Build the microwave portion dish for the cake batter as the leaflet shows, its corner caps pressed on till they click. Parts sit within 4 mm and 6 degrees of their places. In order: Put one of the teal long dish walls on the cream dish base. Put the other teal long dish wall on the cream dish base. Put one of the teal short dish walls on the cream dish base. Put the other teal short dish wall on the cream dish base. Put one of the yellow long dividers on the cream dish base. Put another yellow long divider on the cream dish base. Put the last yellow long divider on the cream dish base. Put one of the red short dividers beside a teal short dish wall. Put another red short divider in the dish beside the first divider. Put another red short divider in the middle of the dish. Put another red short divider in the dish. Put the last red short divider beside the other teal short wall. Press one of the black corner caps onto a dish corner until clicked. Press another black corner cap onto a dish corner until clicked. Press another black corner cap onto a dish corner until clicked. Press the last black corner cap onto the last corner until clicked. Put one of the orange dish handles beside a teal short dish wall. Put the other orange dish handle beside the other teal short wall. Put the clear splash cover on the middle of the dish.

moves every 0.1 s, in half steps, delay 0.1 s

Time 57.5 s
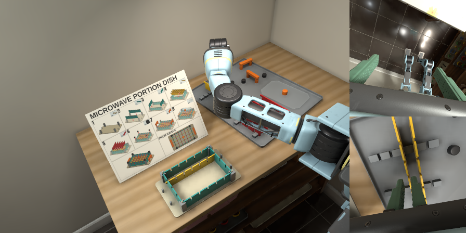C544 R525710504501600500579499561014e524662427 L603668244500600501435499576110e669633208

R500500500
hold
R500502500
R500514500
R502526502498500502500
R502536502
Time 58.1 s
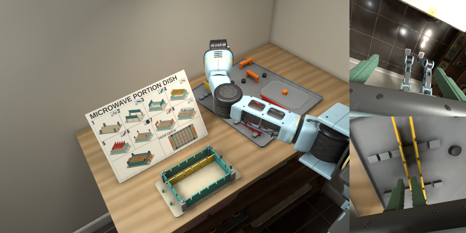C544 R525713504500600500579500561014e524662427 L603668244500600501435499576110e669633208

R500540502
R500534500
R500524500
R500514500
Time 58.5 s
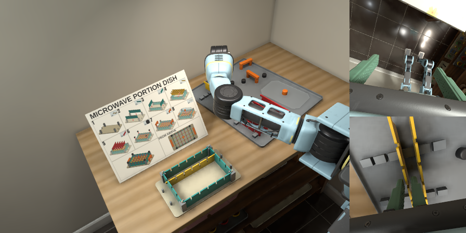C544 R525720504500600500579501561014e524663427 L603668244500600501435499576110e669633208

hold
hold
R500500500500500500486
hold
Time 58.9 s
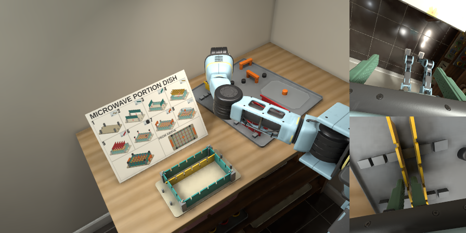C544 R525721504500600500579501561014e524664428 L603668244500600501435499576110e669633208

hold
hold
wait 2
R500488500
R500470498e500488498
